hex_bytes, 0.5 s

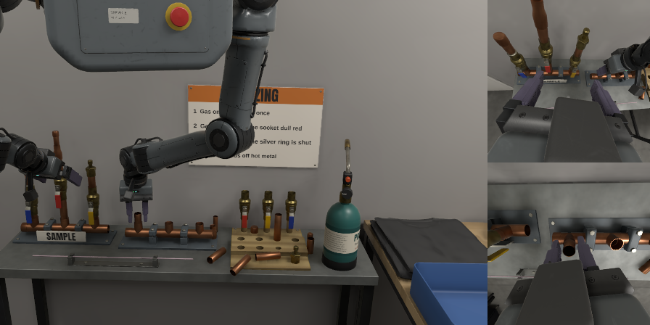R -311 624 1313, -3 98 17, 98 0 18, 34. L -496 466 1212, 14 62 77, 98 0 -18, 94. Base. Camera 1472, 1 32 95, 100 -3 0

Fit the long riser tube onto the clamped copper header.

7F18B461D800800800948800800800800800800000800800800
